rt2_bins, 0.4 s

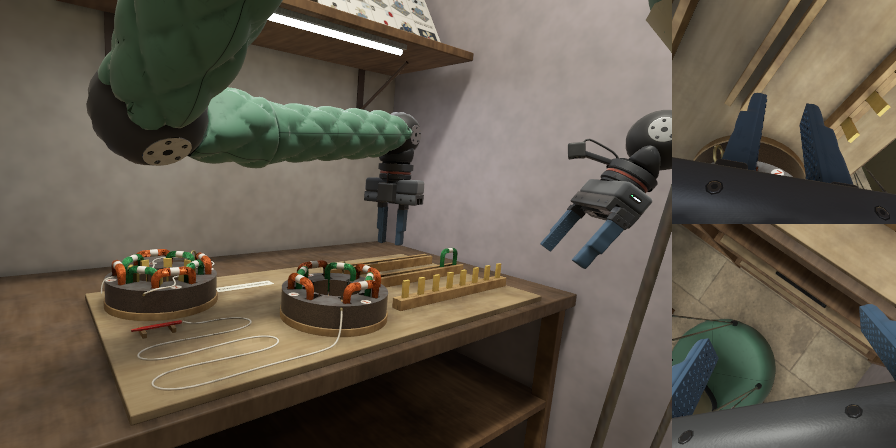R 413 -193 995, 27 47 -84, 86 -51 0, 110. L 698 -53 962, -1 0 -100, -83 -56 1, 28. Base. Camera -12 406 1115, 89 -42 -15, -42 -91 6

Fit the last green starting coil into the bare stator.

0 128 128 128 128 128 128 0 151 53 128 128 128 94 191 128 128 128
